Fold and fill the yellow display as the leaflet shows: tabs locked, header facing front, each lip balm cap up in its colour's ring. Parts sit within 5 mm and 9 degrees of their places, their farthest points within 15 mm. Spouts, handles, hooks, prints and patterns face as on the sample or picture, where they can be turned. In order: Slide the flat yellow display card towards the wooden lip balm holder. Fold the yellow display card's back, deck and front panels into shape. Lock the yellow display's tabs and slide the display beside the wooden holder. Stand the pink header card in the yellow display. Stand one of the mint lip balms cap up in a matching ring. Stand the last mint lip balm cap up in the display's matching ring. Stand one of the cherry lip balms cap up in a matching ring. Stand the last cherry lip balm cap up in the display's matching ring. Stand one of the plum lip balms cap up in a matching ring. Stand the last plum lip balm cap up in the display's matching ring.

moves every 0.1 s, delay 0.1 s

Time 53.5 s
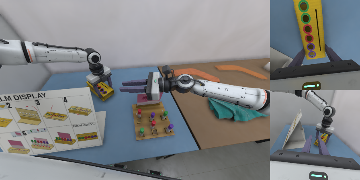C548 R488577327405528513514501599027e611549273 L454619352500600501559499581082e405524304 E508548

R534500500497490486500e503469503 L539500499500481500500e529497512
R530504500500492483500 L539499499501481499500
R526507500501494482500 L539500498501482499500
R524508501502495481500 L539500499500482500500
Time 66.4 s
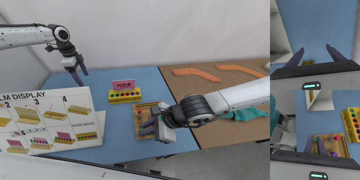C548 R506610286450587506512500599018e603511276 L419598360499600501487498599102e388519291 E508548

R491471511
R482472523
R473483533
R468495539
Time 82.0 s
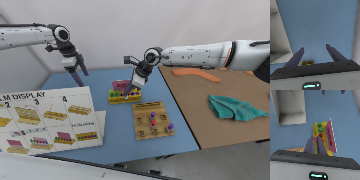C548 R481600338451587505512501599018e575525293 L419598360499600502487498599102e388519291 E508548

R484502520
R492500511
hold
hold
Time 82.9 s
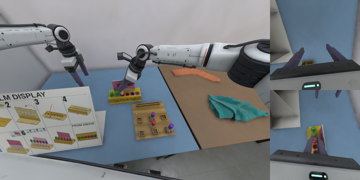C548 R477601344451587506512500599018e568527294 L419598360499600502487498599102e388519291 E508548

R501509501
R500510500
R500513500
R500517500
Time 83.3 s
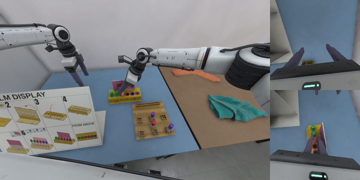C548 R477606344451587506512500599018e568530295 L419598360499600502487498599102e388519292 E508548

R500518500
R500516500500500500507
R500509500
hold
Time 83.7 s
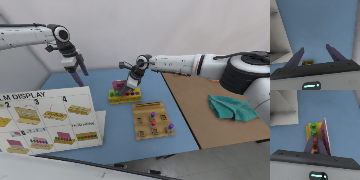C548 R478612344451587506512500599018e567534295 L419598360499600501487498599102e388519291 E508548

R500500500
hold
hold
hold
hold
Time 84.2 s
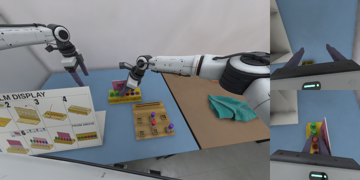C548 R478612344451587506512500599025e567534295 L419598360499600502487498599102e388519291 E508548

hold
R508491499
R517482496
R527477488
R533480476
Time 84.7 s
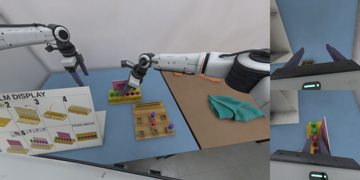C548 R482607343451587506512500599025e575529293 L419598360499600501487498599102e388519291 E508548

R534487466
R533494459e542480481
R532497456
R532497456
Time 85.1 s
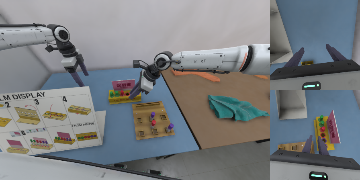C548 R497602328451587507512499599025e594520285 L419598360499600501487498599102e388519291 E508548

R533498456
R533498456
R532498456
R530498458499500500503e532494467
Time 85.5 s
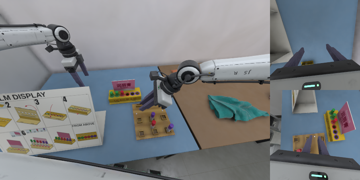C548 R511601308450587507512499599025e610516272 L419598360499600501487499599102e388519291 E508548

R525498466
R518499476
R509500487
hold
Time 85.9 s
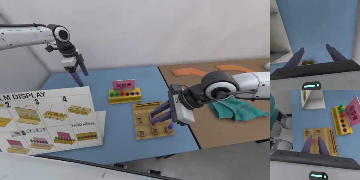C548 R520600295450586507513500599028e619516262 L419598360499600501487498599102e388519292 E508548

hold
hold
hold
hold
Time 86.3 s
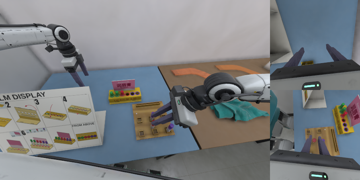C548 R521600295450587506512500599028e619516262 L419598360499600502487498599102e388519291 E508548

R500507500
R501515499
R501519499
R500520500
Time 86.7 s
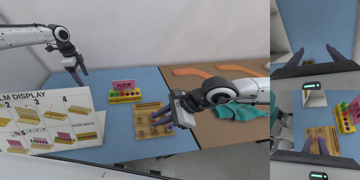C548 R521605295450587506512500599028e618518264 L419598360499600502487498599102e388519291 E508548

R500518500
R500515500
R500508500
hold
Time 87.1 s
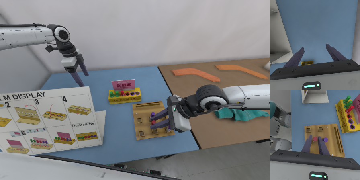C548 R521612295450587506512500599028e618521266 L419598360499600502487498599102e388519291 E508548

hold
R500500500500500500488
hold
hold
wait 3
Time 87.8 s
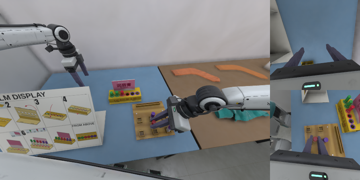C548 R521612295450587506512500599018e618521266 L419598360499600501487498599102e388519291 E508548

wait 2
R500488500e500491497
R500475500
R500461501
R498454503
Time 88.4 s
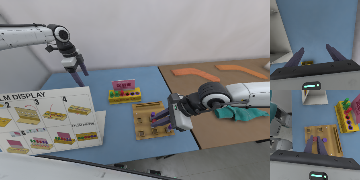C548 R521604295450587506512500599018e619516263 L419598360499600501487498599102e388519292 E508548

R488463515
R478479530
R471494540e468495533
R470503543e465500534
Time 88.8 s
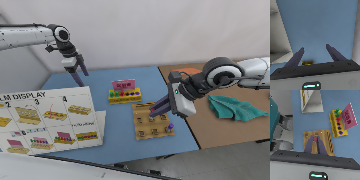C548 R514591304451587506512500599018e611512270 L419598360499600502487498599102e388519292 E508548

R469508543
R470511544
R470512544
R470513543
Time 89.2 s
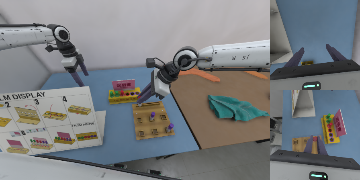C548 R501594323451587505512501599018e595517284 L419598360499600502487498599102e388519291 E508548

R470513543
R472513542
R477510534
R485508524
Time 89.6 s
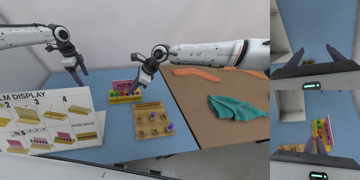C548 R488599340450587505512501599018e578525292 L419598360499600502487498599102e388519291 E508548

R492504513
hold
hold
hold
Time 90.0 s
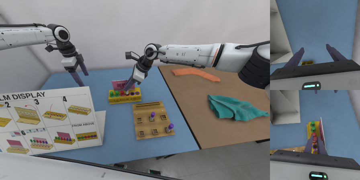C548 R485601345450587506512501599018e575527293 L419598360499600502487498599102e388519291 E508548

hold
R501503501
R502507501
R501509501
